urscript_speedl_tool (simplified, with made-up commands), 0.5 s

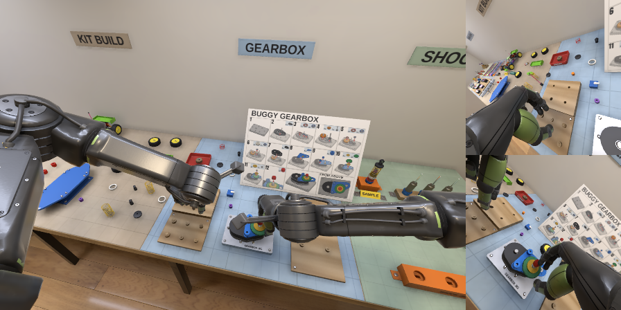R 94 519 305, -1 100 0, -6 -1 100, 27, tips 15 26 124, 24 69 126, 6 68 125, -10 40 66, -22 39 59. L -105 497 355, 2 100 -1, 58 -2 -82, 27, tips 15 -26 124, 24 -68 125, 6 -68 125, -10 -40 66, -22 -39 59. Base. Camera 625, 0 65 76, 100 0 0

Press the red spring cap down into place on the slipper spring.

right: speedl(in_tool([-0.079, -0.025, -0.092, 0.02, 0.01, 0.15]), a=5)
right: rq_move(185)
right: set_thumb([0.000, 0.000, 0.000])
right: set_index([-0.002, -0.018, -0.004])
right: set_middle([0.000, 0.000, 0.000])
right: set_ring([0.000, 0.000, 0.000])
right: set_little([0.000, 0.000, 0.000])
left: speedl(in_tool([-0.001, 0.000, 0.000, 0.00, 0.00, 0.00]), a=5)
left: rq_move(184)
left: set_thumb([0.000, 0.000, 0.000])
left: set_index([0.000, 0.000, 0.000])
left: set_middle([0.000, 0.000, 0.000])
left: set_ring([0.000, 0.000, 0.000])
left: set_little([0.000, 0.000, 0.000])
set_base([0.000, 0.000, 0.000])
